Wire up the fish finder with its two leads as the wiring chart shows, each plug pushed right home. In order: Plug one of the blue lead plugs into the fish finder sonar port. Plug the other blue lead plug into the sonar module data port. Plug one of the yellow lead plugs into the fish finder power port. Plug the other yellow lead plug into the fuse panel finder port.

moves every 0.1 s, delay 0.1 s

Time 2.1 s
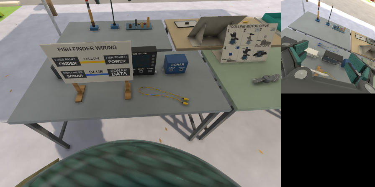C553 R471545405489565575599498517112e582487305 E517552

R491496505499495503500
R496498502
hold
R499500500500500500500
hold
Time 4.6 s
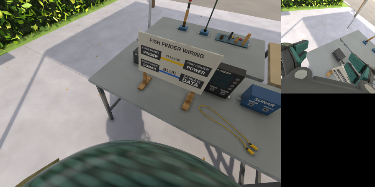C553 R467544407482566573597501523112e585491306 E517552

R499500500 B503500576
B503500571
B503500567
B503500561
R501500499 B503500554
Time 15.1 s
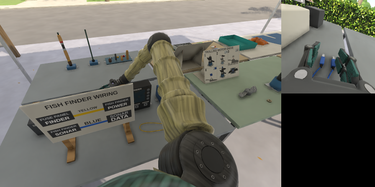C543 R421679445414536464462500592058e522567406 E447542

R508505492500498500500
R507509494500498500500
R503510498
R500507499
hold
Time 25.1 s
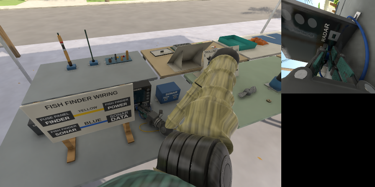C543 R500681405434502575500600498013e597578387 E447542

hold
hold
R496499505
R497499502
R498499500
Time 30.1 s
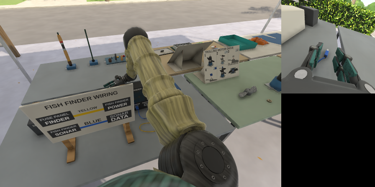C543 R430677455411535471470500595042e494559400 E447542

R500502499
hold
hold
hold
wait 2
R492500497500502500492
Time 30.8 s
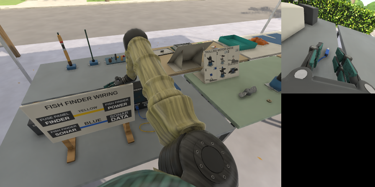C543 R430678455411536472470500596042e493561400 E447542

R484501493500505500485
R479503491500507500500
R480505491500507500500
R487509494500505500500
R495511498e495506499
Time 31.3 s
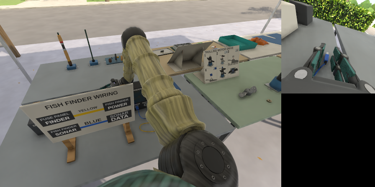C543 R420681451408535481480500598027e491559399 E447542

R500507499
hold
R500499499
hold
hold
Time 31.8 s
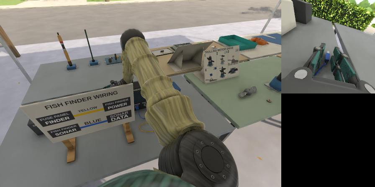C543 R420683451408535482481500598027e490561399 E447542

hold
R500500499
R500502499
R499503500
R499503500
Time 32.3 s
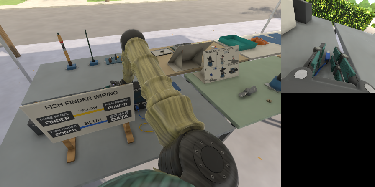C543 R420684451408535482481500598027e490561399 E447542

R500503499
R500503499
R500503499
R500499499
hold
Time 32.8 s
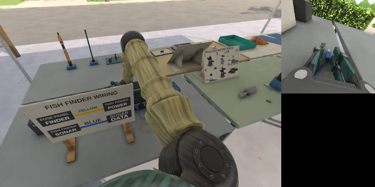C543 R420685451408535482481500598027e490563400 E447542

hold
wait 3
R499499500
R498497500
R498495499
hold
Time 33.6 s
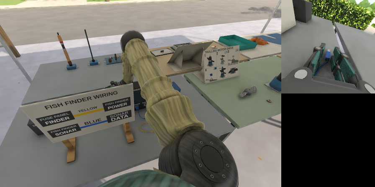C543 R420685451408535482481500598027e490563399 E447542

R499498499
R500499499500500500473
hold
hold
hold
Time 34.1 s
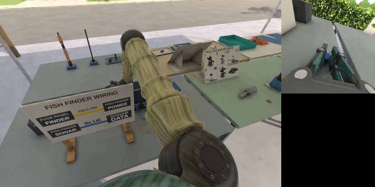C543 R420684451408535482481500598013e490561399 E447542

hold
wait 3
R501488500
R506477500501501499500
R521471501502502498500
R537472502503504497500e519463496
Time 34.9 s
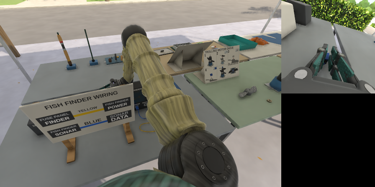C543 R422678451408536483482499598013e492557399 E447542

R547477503503505496500
R550481503504504495500
R552483504504504495500e524471495
R552483504504505495500e522472494
R552484503504505495500e522473493
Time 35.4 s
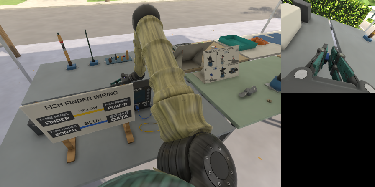C543 R448667453411544494491494599013e505538397 E447542

R552484503504505495500e522474492
R553484504504505495500e520477492
R553484504504505495500e519477491
R552484504503505495500e518479491
R552484503504505495500e516480491
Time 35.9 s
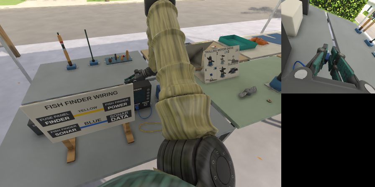C543 R476658455415552507500487599013e516525392 E447542

R553484504504505495500e515481491
R553484503504505495500e515482491
R552485498505506496500e518483490
R551487491506506498500e523484490
R547491480509506501500e531486491
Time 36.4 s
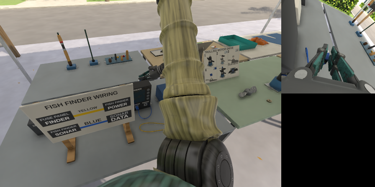C543 R508650454421557522510477597013e529513386 E447542

R541496468511505504500e538490492
R532502458512505507500e544496493
R525505453512504509500e546503496
R521506451512504509500e546509498
R520507450513504509500e540516502
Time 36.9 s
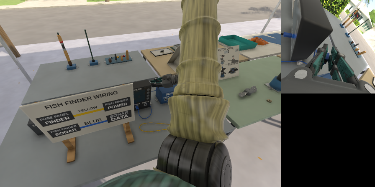C543 R523650435418543539522461589013e546510383 E447542

R520508450513504509500e523524510
R520508452514505508500e520529512
R519510458514507503500
R518512465514510499500
R515512476512511494500
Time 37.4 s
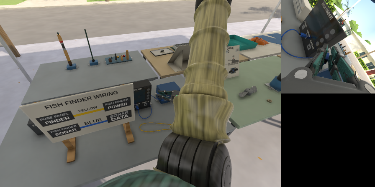C543 R534655411421523557536443574013e562521386 E447542

R510512486510511490500
R508511492509512488500
R508510493509512488500
R508510493508512488500
R508511494508513488500
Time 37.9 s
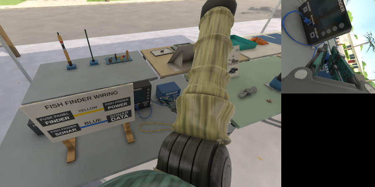C543 R540662404442524578536422551013e571531388 E447542

R508511495508513488500
R508510494508512489500
R508510493508512489500
R508510493508513488500
R508510494508513488500
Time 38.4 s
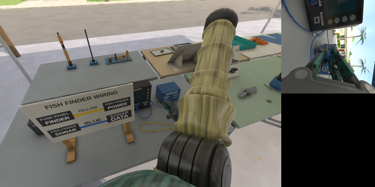C543 R545667401465522591529410533013e577540389 E447542

R508510494508512488500
R508511494509512488500
R508510493509512489500
R508510493509512489500
R508510494508512489500
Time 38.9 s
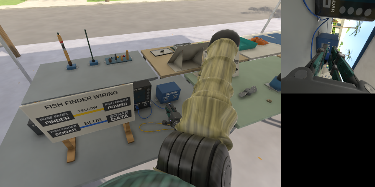C543 R549673398491512599513402513013e589559389 E447542

R505507496505509492500
R502504499503504496500
R500502500502502498500e509509496
R500502500502502498500
R502502500502502498500e510509495
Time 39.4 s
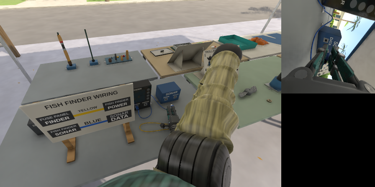C543 R551676397504504600503400504013e598573386 E447542

R502502501501502498500e514509491
R500503501501502498500e514509492
R498504502501502498500e509512494
R496505507
R496506510
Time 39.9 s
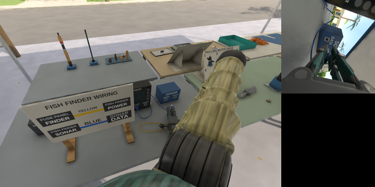C543 R551679399507502600500400502013e603579383 E447542

R498503507
R499501503
hold
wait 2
R500499499
hold
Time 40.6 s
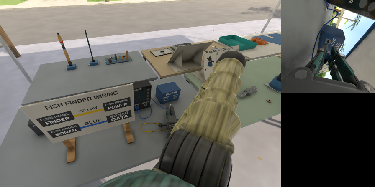C543 R550680401507502600500400502013e603580383 E447542

hold
hold
R496501510e495499503
R492502520e492500504
R490503525e493498504
R490503525500500500500e494498504
